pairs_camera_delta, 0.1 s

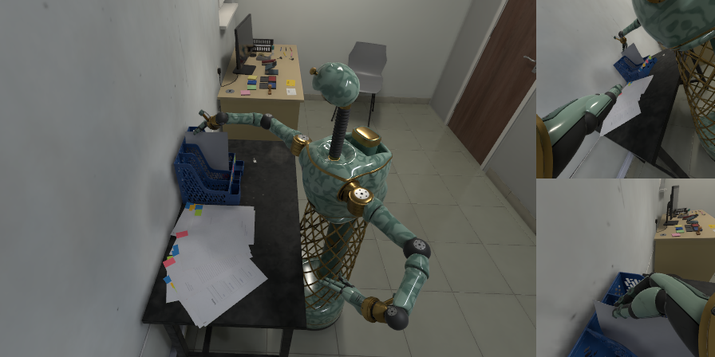R -356 -228 1459, -78 56 29, -2 -48 88, 0, tips 14 32 106, 19 41 105, 4 42 106. L 237 380 925, -12 52 84, 77 59 -25, 24, tips 46 -87 62, 22 -118 85, 3 -129 85. Camera 1102, 2 -75 -66

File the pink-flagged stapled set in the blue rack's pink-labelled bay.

R: position x=-5 y=-2 z=+17 rotation rx=-0.6 ry=-0.6 rz=-2.0 thumb thumb_x=+0 thumb_y=+17 thumb_z=-5 index index_x=-2 index_y=-7 index_z=-3 middle middle_x=+0 middle_y=-4 middle_z=-2 | L: position x=+0 y=+0 z=+0 rotation rx=+0.1 ry=+0.0 rz=+0.0 grip=-1 index index_x=+0 index_y=-2 index_z=-3 middle middle_x=+0 middle_y=+0 middle_z=+0
